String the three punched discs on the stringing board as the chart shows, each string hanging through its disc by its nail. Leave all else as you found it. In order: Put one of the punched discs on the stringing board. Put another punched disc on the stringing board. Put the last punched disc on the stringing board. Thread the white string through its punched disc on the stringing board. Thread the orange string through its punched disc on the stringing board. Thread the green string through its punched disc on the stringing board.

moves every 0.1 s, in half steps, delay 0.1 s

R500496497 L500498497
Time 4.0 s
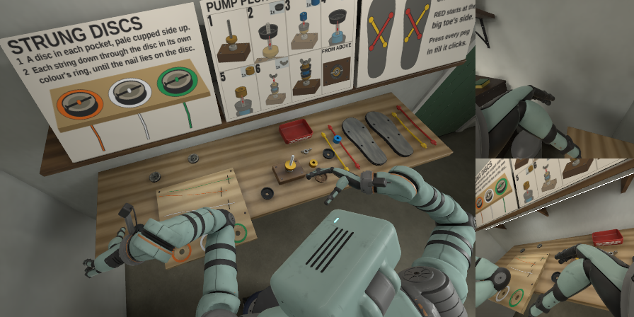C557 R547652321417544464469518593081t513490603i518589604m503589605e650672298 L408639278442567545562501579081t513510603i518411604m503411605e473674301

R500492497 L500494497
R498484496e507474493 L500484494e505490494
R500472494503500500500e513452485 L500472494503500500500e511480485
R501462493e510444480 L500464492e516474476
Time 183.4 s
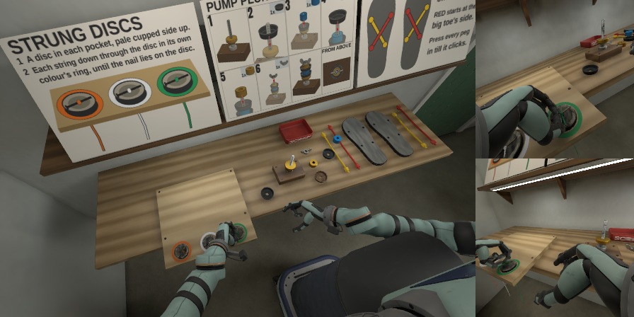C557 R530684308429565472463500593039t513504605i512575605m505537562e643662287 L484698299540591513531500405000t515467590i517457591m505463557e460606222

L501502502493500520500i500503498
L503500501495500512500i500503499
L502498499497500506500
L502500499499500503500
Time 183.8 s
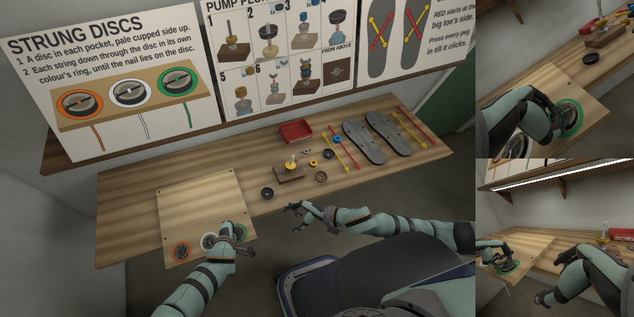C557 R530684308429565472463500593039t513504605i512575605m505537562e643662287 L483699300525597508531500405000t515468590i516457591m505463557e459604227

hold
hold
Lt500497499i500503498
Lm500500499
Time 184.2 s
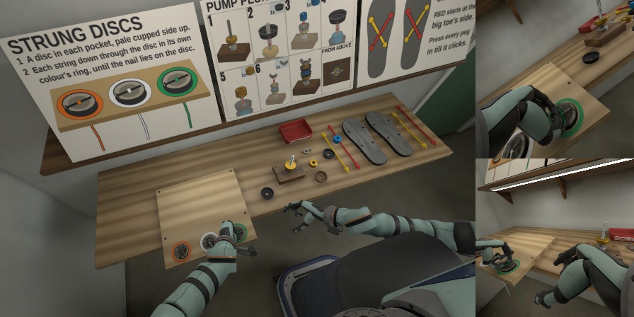C557 R530684308429565472463500593039t513504605i512575605m505537562e643662287 L483699300523597508531500405000t515468590i516458592m505463557e459604228

Lt501496499i501504498
Li501504498m500500498
hold
hold
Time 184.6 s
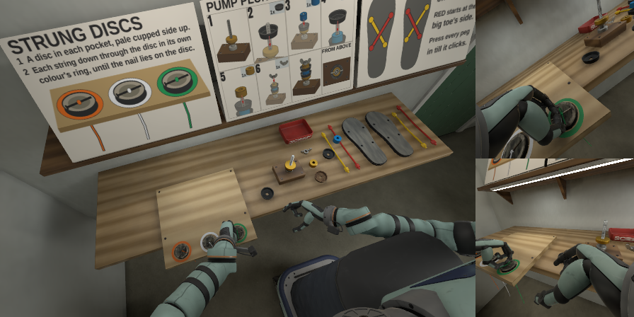C557 R530684308429565472463500593039t513504605i512575605m505537562e643662287 L483699300523597508531500405000t516468590i517458592m506463556e459604228

hold
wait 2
L503494498
L502490496
L502484496
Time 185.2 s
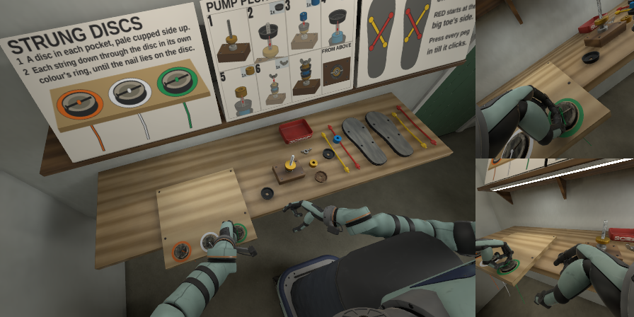C557 R530684308429565472463500593039t513504605i512575605m505537562e643662287 L483699300523597508531500405000t516467590i517457592m506463555e459603228

L502478496t500498499i500503498
L505478497m500500501
L502482496m500500502
L502484496
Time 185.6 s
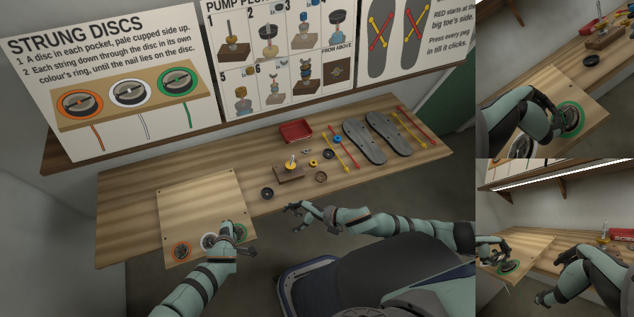C557 R530684308429565472463500593039t513504605i512575605m505537562e643662287 L483695299523597508531500405000t515467590i516458592m506463555e458600227

L503488498
L502492499
hold
hold
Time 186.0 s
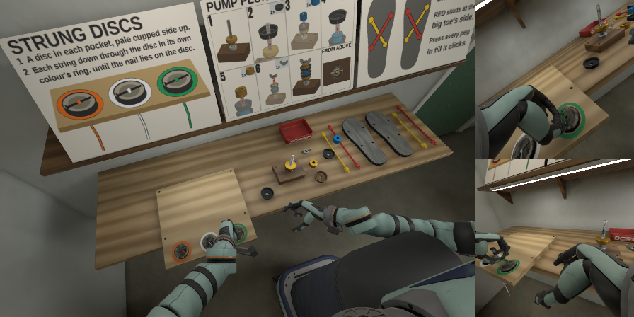C557 R530684308429565472463500593039t513504605i512575605m505537562e643662287 L483693299523597508531500405000t515467590i516458592m506463556e458599226

L503498498
L502500496
L502502496
L502504496
L502506496
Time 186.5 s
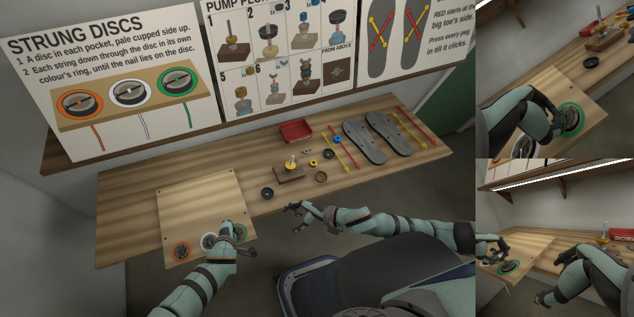C557 R530684308429565472463500593039t513504605i512575605m505537562e643662287 L483694298524597508531500405000t515467590i516458592m506463556e458599226

L503508498
L503508501
L502506499
L502502499
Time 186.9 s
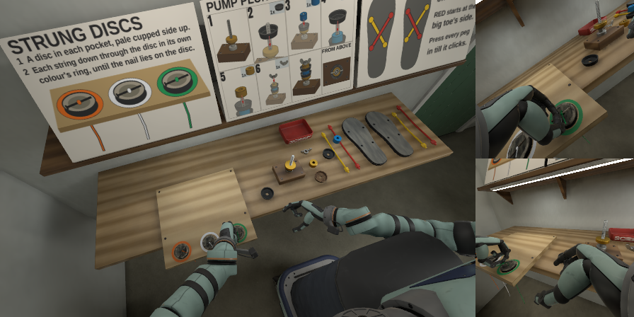C557 R530684308429565472463500593039t513504605i512575605m505537562e643662287 L484696298524597508531500405000t515467590i516458592m506463556e458601226

hold
hold
L502500499
L502502499
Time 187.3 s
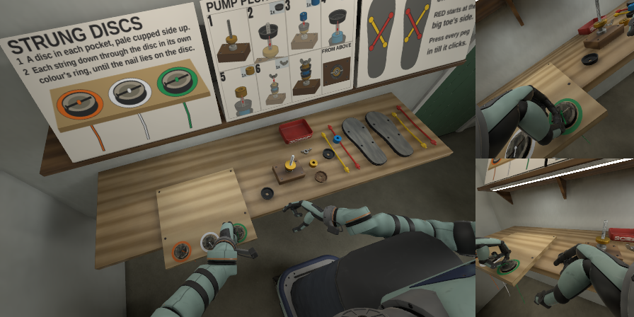C557 R530684308429565472463500593039t513504605i512575605m505537562e643662287 L484697298524597508531500405000t515467590i516458592m506463556e458602226

L503502501
L503502501
L501502502
L501502502
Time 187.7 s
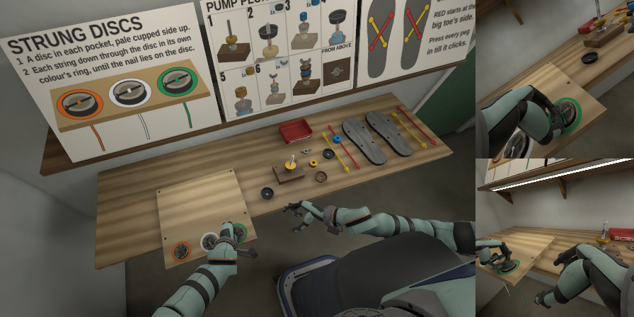C557 R530684308429565472463500593039t513504605i512575605m505537562e643662287 L484698299524597508531500405000t515467590i516458592m506463556e459603226

L501500502
hold
L500500500
hold
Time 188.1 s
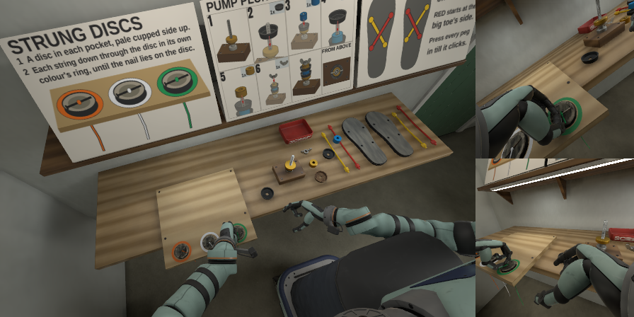C557 R530684308429565472463500593039t513504605i512575605m505537562e643662287 L483699299524597508531500405000t515468590i516458592m506463556e459604227

hold
hold
Lt500497499
hold
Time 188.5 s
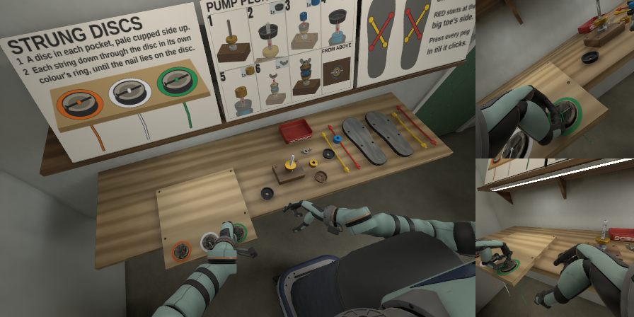C557 R530684308429565472463500593039t513504605i512575605m505537562e643662287 L483699299524597508531500405000t515468590i516458592m506463556e459604227

Li501504498m500500499
Lt500496499
Lm500500498
hold
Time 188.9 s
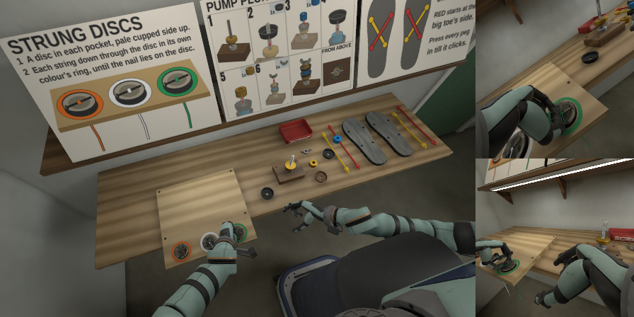C557 R530684308429565472463500593039t513504605i512575605m505537562e643662287 L483699299524597508531500405000t516468590i517458592m506463555e459604227

Lt500496498
hold
hold
hold
